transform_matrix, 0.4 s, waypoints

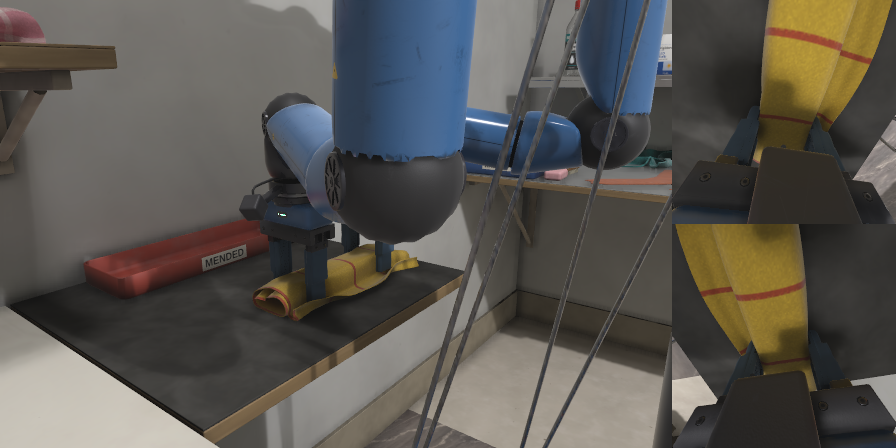R 370 -110 18, 0 0 -100, 100 0 0, 54. L 370 42 18, 0 0 -100, -100 0 0, 54. Base. Camera -124 518 293, 64 -72 -26, -75 -66 -2
right matrix: -0.003 1.000 0.001 0.370 1.000 0.003 0.002 -0.110 0.002 0.001 -1.000 0.018; gripper: 0.054
left matrix: 0.002 -1.000 0.001 0.370 -1.000 -0.002 0.000 0.042 0.000 -0.001 -1.000 0.018; gripper: 0.054
base: 0.000 0.000 0.000

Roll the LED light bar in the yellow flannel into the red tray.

right matrix: -0.003 0.999 0.035 0.378 1.000 0.003 -0.002 -0.108 -0.002 0.035 -0.999 0.035; gripper: 0.044
left matrix: 0.002 -0.999 0.040 0.378 -1.000 -0.002 0.000 0.044 0.000 -0.040 -0.999 0.035; gripper: 0.044
